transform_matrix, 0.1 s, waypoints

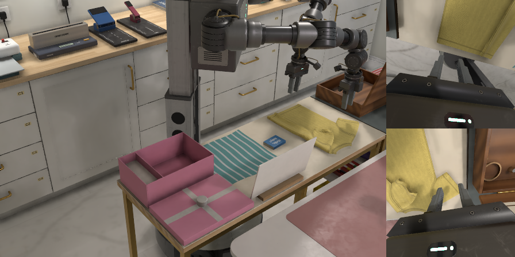R 588 15 82, -1 0 -100, 57 82 0, 36. L 362 98 84, -7 -12 -99, -56 -81 14, 32. Base. Camera 332 -1800 1053, -19 82 -54, 98 22 -1
right matrix: -0.823 0.568 -0.007 0.588 0.568 0.823 0.000 0.015 0.006 -0.004 -1.000 0.082; gripper: 0.036
left matrix: 0.823 -0.563 -0.070 0.362 -0.567 -0.815 -0.119 0.098 0.010 0.138 -0.990 0.084; gripper: 0.032
base: 0.000 0.000 0.000

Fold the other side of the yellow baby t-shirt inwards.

right matrix: -0.776 0.631 -0.003 0.604 0.631 0.776 0.007 0.001 0.007 0.004 -1.000 0.066
left matrix: 0.806 -0.590 -0.054 0.381 -0.592 -0.801 -0.085 0.095 0.007 0.100 -0.995 0.071
